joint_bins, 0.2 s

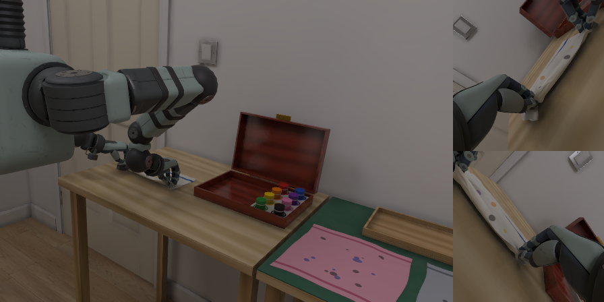R joints 97 8 48 117 53 73 4, 480 -29 24, 42 8 -90, 89 18 43, 0, tips 12 33 104, 18 42 106, 3 40 105, -11 39 102. L joints 71 61 59 126 -32 47 -111, 470 167 24, 41 -12 -90, -87 24 -43, 0, tips 14 -37 104, 19 -43 106, 3 -38 105, -10 -38 102. Torso joints 691. Base. Camera -275 -797 470, 77 56 -30, 61 -79 8

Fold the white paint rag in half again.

128 129 129 128 129 128 128 0 125 119 138 129 137 134 127 135 131 128 131 129 128 128 128 128 128 128 128 0 126 138 137 129 119 134 127 120 131 128 123 128 128 128 128 128
